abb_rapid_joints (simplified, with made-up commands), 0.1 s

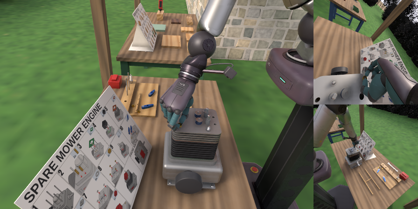R joints 11 46 37 111 -4 2 -42, 482 228 219, -1 0 -100, 56 83 -1, 2, tips 17 34 106, 19 58 108, 7 45 63, -10 43 56, -22 42 51. Torso joints 785. Base. Camera 527 688 628, 4 -81 -59, -100 -6 3
MoveAbsJ [11.0,45.9,36.8,111.4,-3.7,1.9,-41.5], v10, fine, tool0;
g_MoveTo 2.4;
Set_thumb [17.3,33.9,105.9];
Set_index [18.5,57.6,108.3];
Set_middle [6.7,45.0,62.9];
Set_ring [-10.1,43.4,55.8];
Set_little [-21.9,42.2,51.0];
Set_torso [784.9];
Set_base [0.0,0.0,0.0];

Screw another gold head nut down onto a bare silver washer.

MoveAbsJ [-12.8,37.9,14.9,116.7,22.8,-11.5,-31.5], v1000, fine, tool0;
g_MoveTo 0.3;
Set_thumb [18.6,40.6,102.6];
Set_index [19.8,50.3,104.8];
Set_middle [6.7,45.1,62.8];
Set_ring [-10.2,43.6,55.5];
Set_little [-21.5,42.3,51.2];
Set_base [-0.1,0.1,0.0];
